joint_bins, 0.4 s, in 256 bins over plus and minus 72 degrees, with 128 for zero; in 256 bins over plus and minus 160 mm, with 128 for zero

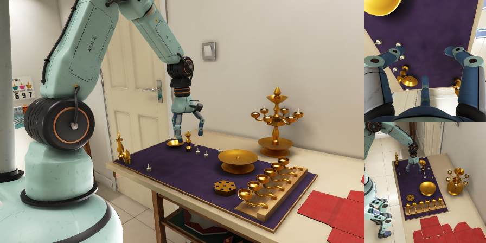R joints 2 15 114 -1 41 -136, 418 -23 133, 1 -2 -100, -71 71 -2, 92, tips 0 -55 147, 46 27 147, -46 26 147. Torso joints 245. Base. Camera -299 -571 418, 76 60 -25, 60 -79 -6

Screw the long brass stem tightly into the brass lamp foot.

102 120 136 123 130 156 156 128 132 128 128 128 128 129 128 128 128 128 128 128
